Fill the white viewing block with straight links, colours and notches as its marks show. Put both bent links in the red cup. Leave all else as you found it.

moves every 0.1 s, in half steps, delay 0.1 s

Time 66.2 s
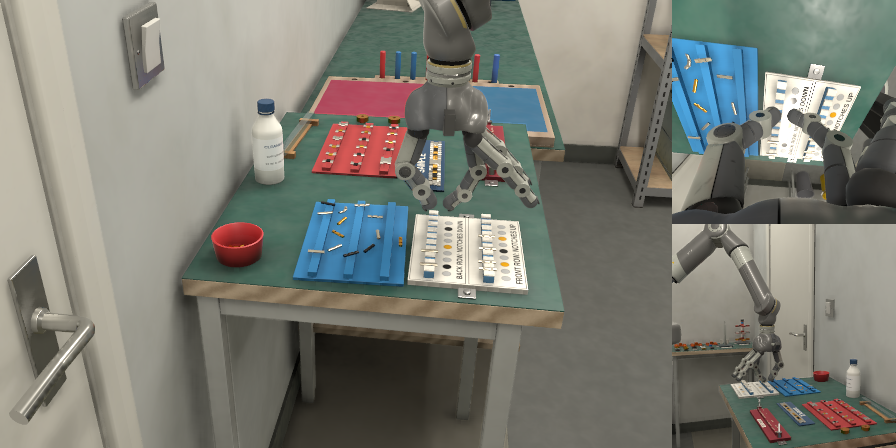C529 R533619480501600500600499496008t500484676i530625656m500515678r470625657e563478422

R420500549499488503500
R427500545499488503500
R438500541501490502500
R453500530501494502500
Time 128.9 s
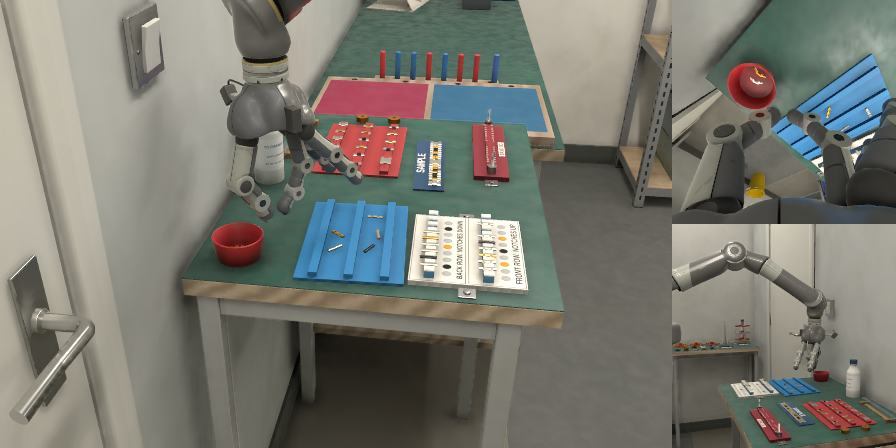C529 R481616467502600496573501568008t500483676i530624657m500514678r470624657e550497422

R548500511497464495500
R551500512497464495500
R550498515498466497500
R551498512498466497500
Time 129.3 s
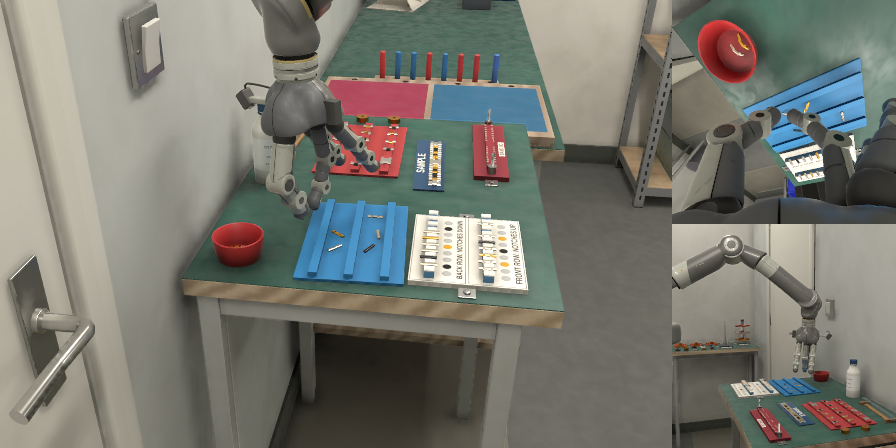C529 R492615470506600496552500586008t500483676i530624657m500514678r470624657e554491425

R551500512498464497500
R549500513500464496500
R549500513499466494500
R549502513500464496500
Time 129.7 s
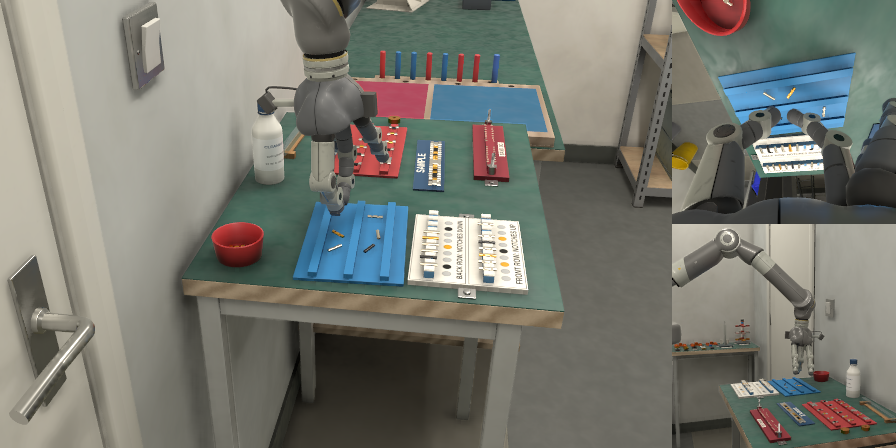C529 R503615473510599497526500596008t500483676i530624657m500514678r470624657e558486428

R548510511500464496500
R545516511500466496500
R533524509500472496500
R519528505501480497500
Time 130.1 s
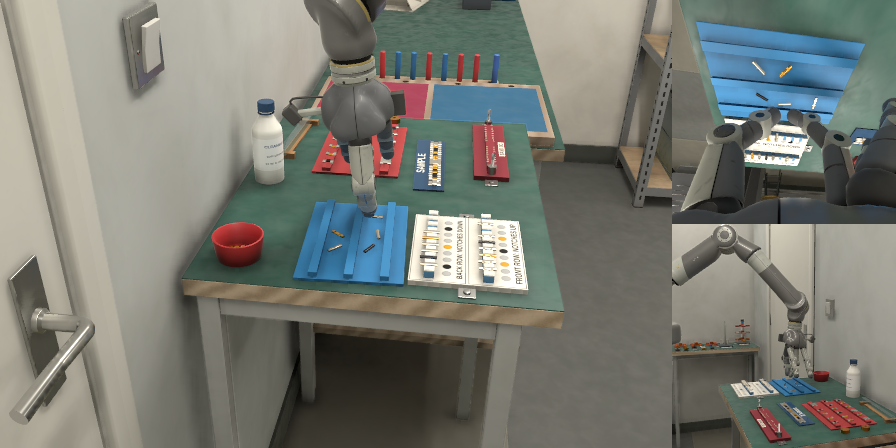C529 R513619475513599500501500600008t500483676i530624657m500514678r470624657e561483430

R508520502
R503508501499498498500
R500500500
hold
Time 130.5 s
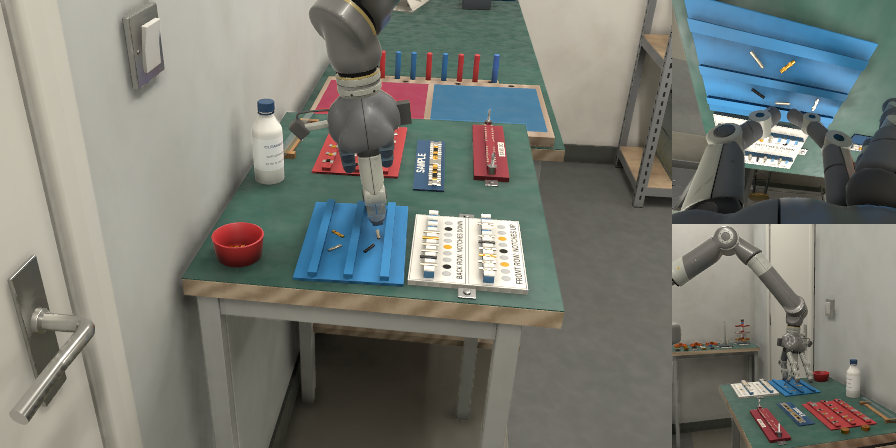C529 R514622475514599500497500600008t500483676i530624657m500514678r470624657e560485431

R500500500
R500512500
R500524500
R500526500
R500520500
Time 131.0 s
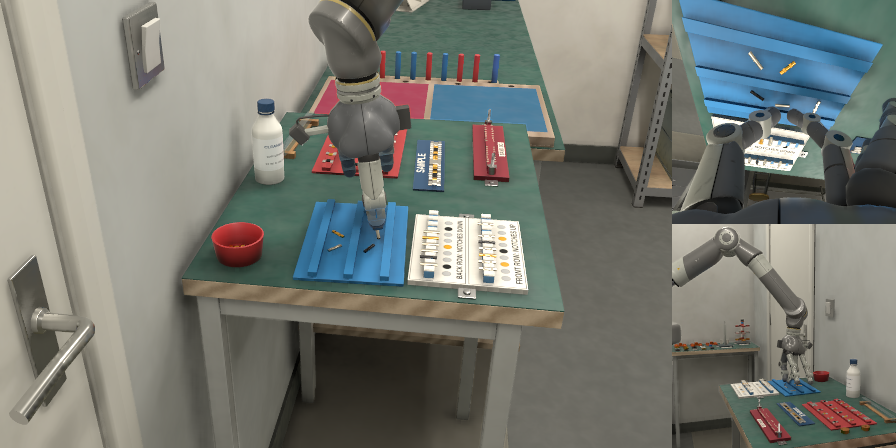C529 R514625475514599500497500600008t500483676i530624657m500514678r470624657e558487432

R500514500
R500508500
R500504500
hold
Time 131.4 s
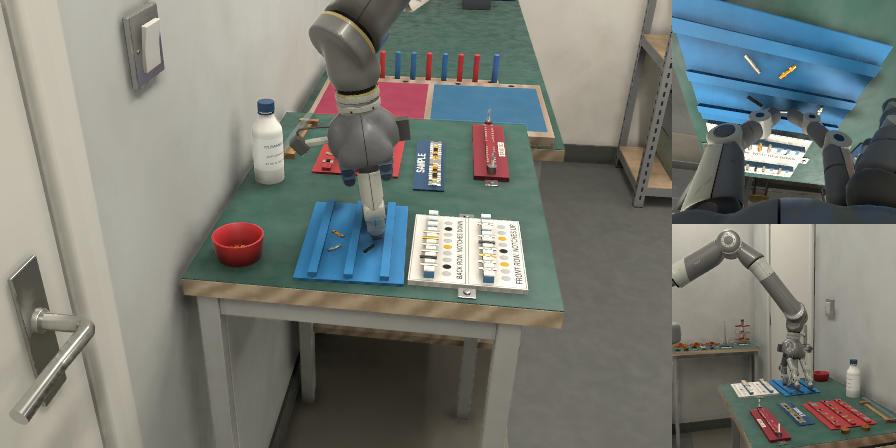C529 R514628475514599500497500600008t500483676i530624657m500514678r470625657e558488432

hold
Rt500504500m500496500
Rt500505500
Rt500505500m500496500
Rt500505500m500495500
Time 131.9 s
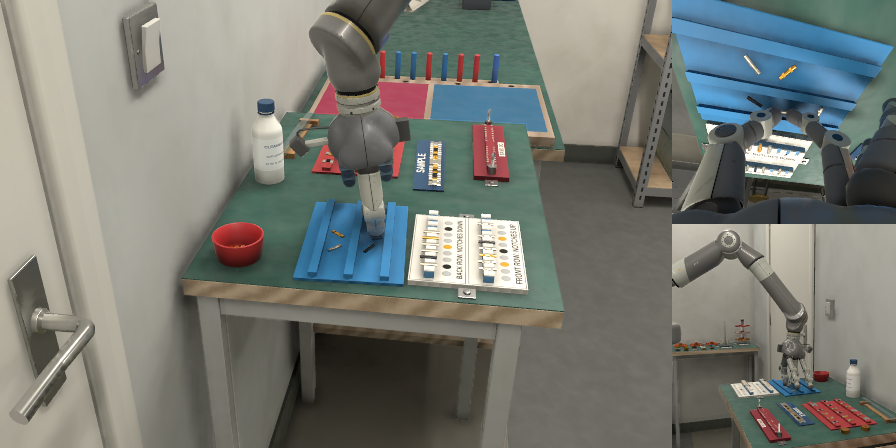C529 R514628475514599500497500600001t500487676i530624657m500511678r470625657e558488432

Rt500501499m500498499
Rt500503498i500497503m500494497r500496503
Rt500504497i500493506m500492496r500493506
Rt500505498i500493506m500493497r500493506
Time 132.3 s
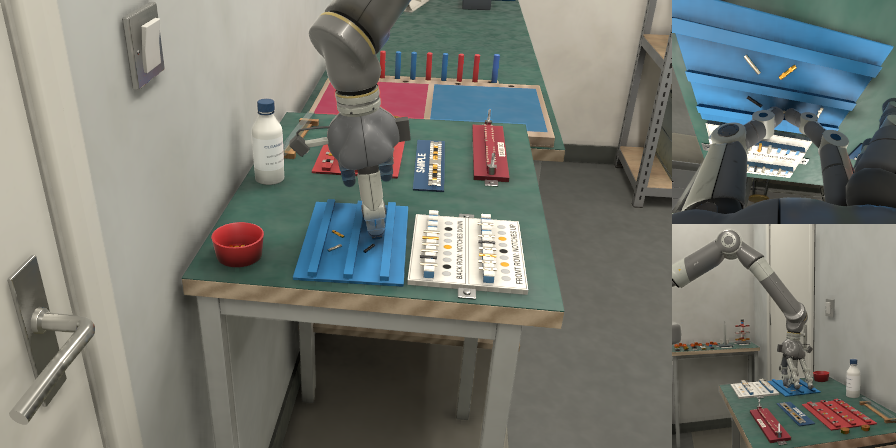C529 R514628475514599500497500600001t500487676i530623658m500511678r470622659e558488432

Ri500492506r500492506
R500498500i500492506r500492506
R500486500500502500500i500492506r500492506
R500472500501506502500i500492505r500492505
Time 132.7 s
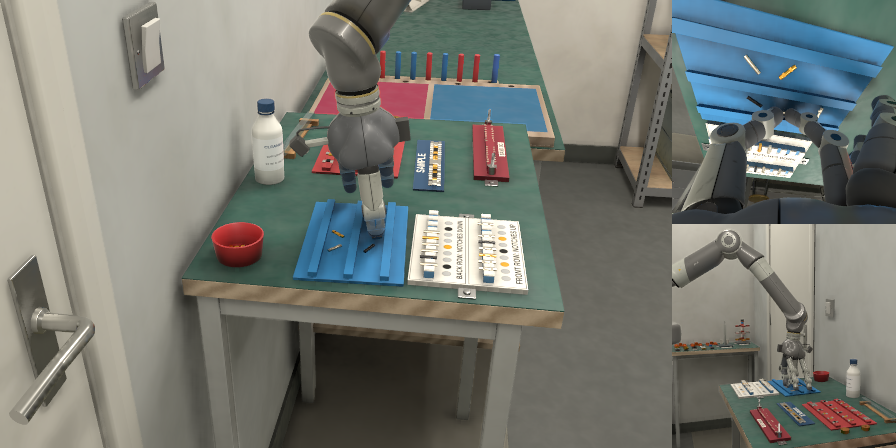C529 R514627475514599500497500600001t500487676i530613666m500511678r470613666e558488432

R502472499501518502500i500492505r500492505
R506478499500530500500
R510486501500534500500i500494503r500494503
R511488503501536502500
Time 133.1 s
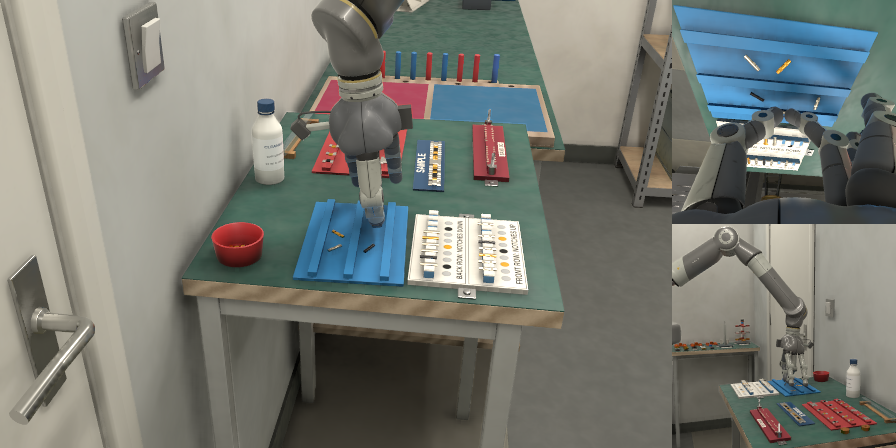C529 R514622475513599498513500599001t500487676i530605672m500511678r470605672e560485430

R514490501499536503500
R516492500498536501500
R518494503500536500500
R517496502501536502500
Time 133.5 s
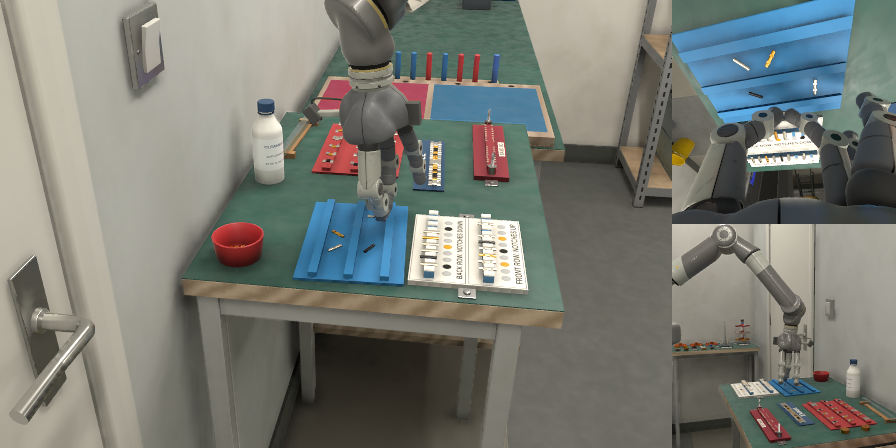C529 R518620476511599495540500592001t500487676i530601673m500511678r470601673e561482429

R517496502501536502500
R517496502500534500500
R517498502500534500500
R519500501501536502500
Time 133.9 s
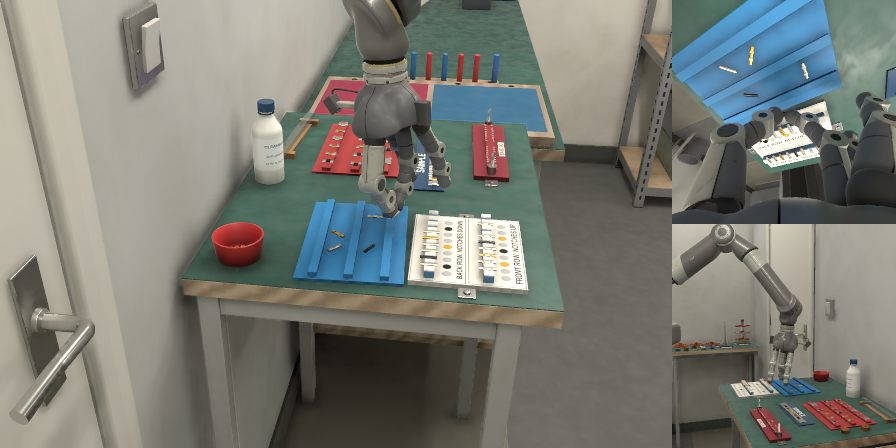C529 R521619476509599493563500577001t500487676i530601673m500511678r470601673e562481428

R519500501501536502500
R519500501502536499500
R517500502502534499500
R517500502501536502500e508490498
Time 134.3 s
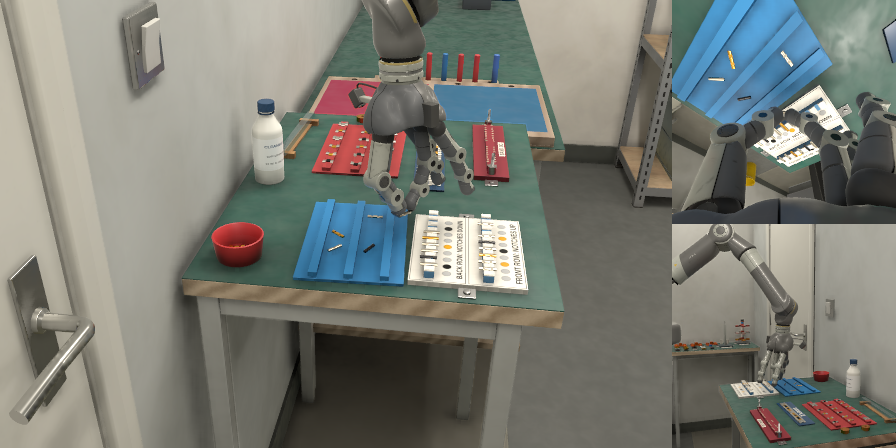C529 R525619476506599492582500557001t500487676i530601673m500511678r470601673e563479427

R517498502501536502500e509490499
R519500501503536501500
R516502500502534499500
R518502499500536500500
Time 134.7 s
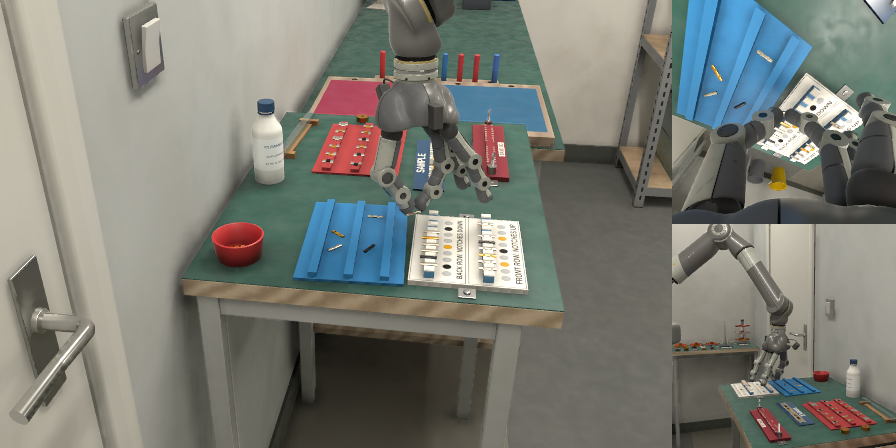C529 R529619476503600492595500532001t500487676i530601673m500511678r470601673e564478426

R519500501501536502500
R520502502503534501500
R517502502502534499500
R516504500502534499500
